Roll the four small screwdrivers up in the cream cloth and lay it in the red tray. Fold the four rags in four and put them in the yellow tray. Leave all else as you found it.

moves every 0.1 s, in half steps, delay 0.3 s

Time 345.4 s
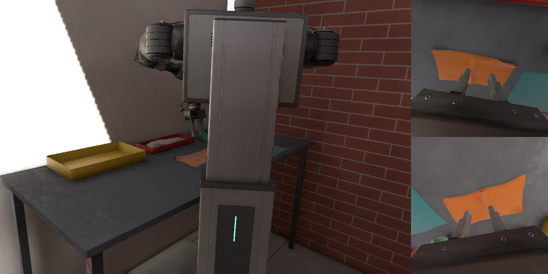C514 R514586579485598515429500429040e576493586 L491586601515598485570500572041e432492587

R491560495500496500500 L496560486
R492562493 L498560487
R494558495e489536488 L498558487500498500500
R497546497500498500500 L499544492
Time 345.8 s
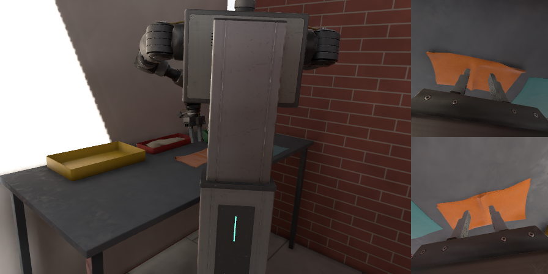C514 R512596577485598514431500428043e575503584 L491596598515598486568500573044e432500586

R498530499 L498530496
R498516499 L499516502
hold
hold
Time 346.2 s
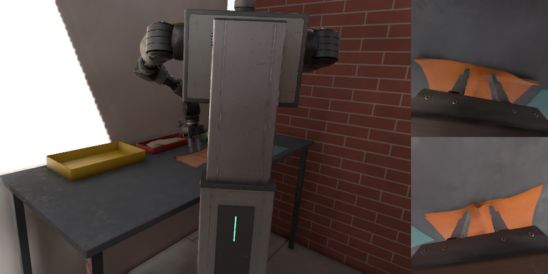C514 R511606577485598514432500427043e573508582 L490606596515598485568501574044e433506585

L501500498
hold
hold
L500502500
